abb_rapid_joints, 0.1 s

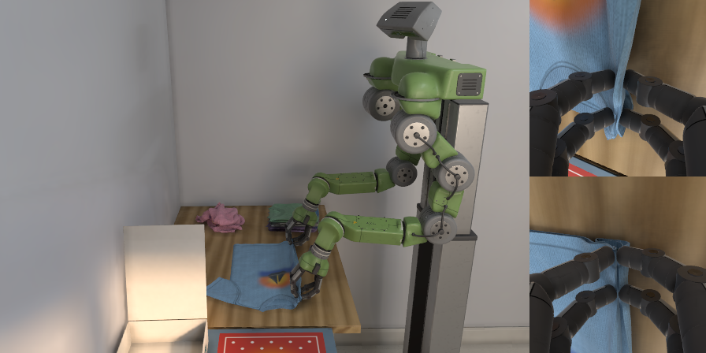R joints -2 -56 59 85 158 76 -19, 389 -188 31, 40 0 -92, -92 -1 -40, 0, tips 18 -9 145, 18 7 144, -18 8 144, -18 -8 145. L joints -6 -46 42 97 21 -82 31, 390 175 30, 40 0 -92, -92 -1 -40, 1, tips 19 9 144, 18 -8 144, -18 -9 145, -18 8 144. Torso joints 782. Base. Camera 498 1551 910, 0 -94 -33, -100 0 -1
T_ROB_R: MoveAbsJ [-2.3,-56.2,59.3,84.8,157.9,75.8,-19.1], vmax, fine, tool0;
T_ROB_R: g_MoveTo 0.0;
T_ROB_R: Set_thumb [18.2,-8.6,144.7];
T_ROB_R: Set_index [18.4,6.8,143.6];
T_ROB_R: Set_middle [-18.4,7.9,144.0];
T_ROB_R: Set_ring [-18.4,-8.3,144.5];
T_ROB_L: MoveAbsJ [-6.1,-46.0,41.9,96.9,20.9,-82.0,30.5], vmax, fine, tool0;
T_ROB_L: g_MoveTo 1.1;
T_ROB_L: Set_thumb [18.5,8.8,144.1];
T_ROB_L: Set_index [18.4,-8.3,144.0];
T_ROB_L: Set_middle [-18.4,-8.9,144.6];
T_ROB_L: Set_ring [-18.4,8.3,143.6];
Set_torso [782.1];
Set_base [0.0,0.0,0.0];

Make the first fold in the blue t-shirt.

T_ROB_R: MoveAbsJ [-2.0,-57.5,57.7,86.1,159.4,72.6,-18.4], vmax, fine, tool0;
T_ROB_R: Set_thumb [18.3,13.0,132.5];
T_ROB_R: Set_index [18.4,-22.3,124.9];
T_ROB_R: Set_middle [-18.4,-22.5,124.2];
T_ROB_R: Set_ring [-18.4,23.0,124.1];
T_ROB_L: MoveAbsJ [-6.4,-47.3,40.4,98.0,19.1,-78.1,29.6], vmax, fine, tool0;
T_ROB_L: g_MoveTo 0.0;
T_ROB_L: Set_thumb [18.4,-11.9,132.2];
T_ROB_L: Set_index [18.4,21.9,125.6];
T_ROB_L: Set_middle [-18.4,22.5,125.0];
T_ROB_L: Set_ring [-18.4,-22.2,124.8];
